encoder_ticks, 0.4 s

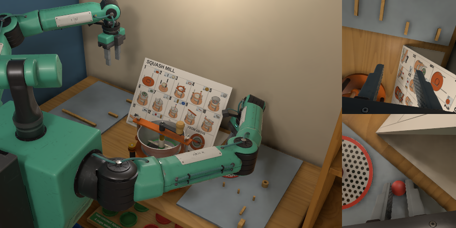R joints 81 41 -89 52 -74 93 -121, 698 -388 25, -25 28 -93, 75 66 0, 21. L joints 117 24 -101 76 -67 96 -46, 656 117 323, 1 1 -100, 99 -14 1, 47. Torso joints 621. Base. Camera -575 -683 1108, 74 33 -58, 42 -91 3
2971,2516,1038,2642,1212,3108,671,21,3375,2319,904,2917,1283,3141,1519,47,621,0,0,2048

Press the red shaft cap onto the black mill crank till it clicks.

2990,2523,1035,2655,1218,3121,681,0,3376,2319,904,2918,1283,3141,1519,47,621,0,0,2048
